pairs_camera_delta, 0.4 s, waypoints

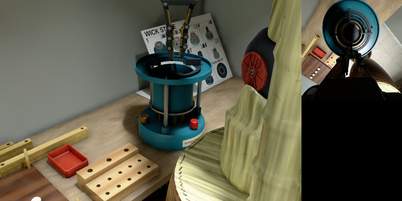R 68 -134 819, -1 88 48, 100 0 1, 16. Camera 564, -1 -89 -46

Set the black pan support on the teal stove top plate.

position x=+17 y=-25 z=-67 rotation rx=-0.5 ry=+0.1 rz=-0.2 grip=+49
